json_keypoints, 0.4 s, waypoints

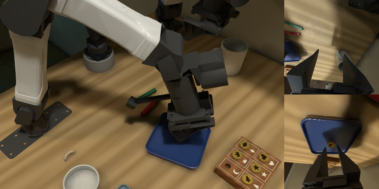R 382 -96 37, 31 19 -93, -54 84 -1, 33. L 254 155 154, -2 4 -100, 1 100 4, 75. Camera 555 -460 582, -43 54 -72, 78 63 0
{"right": {"points": [345.3, -117.9, 149.2, 396.6, -117.9, 37.6, 368.3, -73.3, 37.0]}, "left": {"points": [256.2, 149.9, 274.0, 254.4, 202.2, 156.0, 253.6, 107.2, 152.2]}}

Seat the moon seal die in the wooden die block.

{"right": {"points": [346.1, -117.4, 138.1, 397.6, -117.2, 26.5, 369.3, -72.6, 26.0]}, "left": {"points": [256.2, 149.7, 273.8, 254.6, 202.0, 155.8, 253.7, 107.1, 152.0]}}
